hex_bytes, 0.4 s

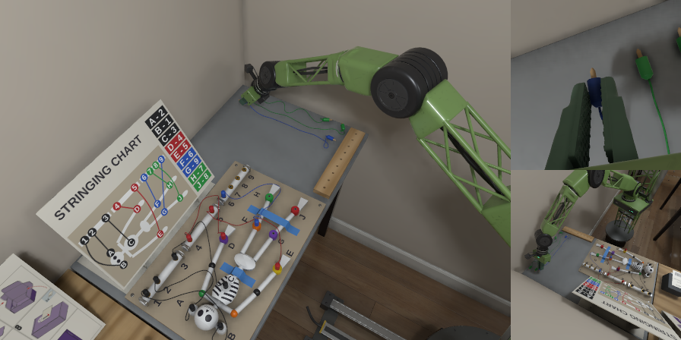R -52 933 1034, -49 79 36, 59 0 81, 12. Base. Camera 979, 0 80 60, 100 0 0

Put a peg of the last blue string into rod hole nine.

7035FD56C72E49C993FF0800800800
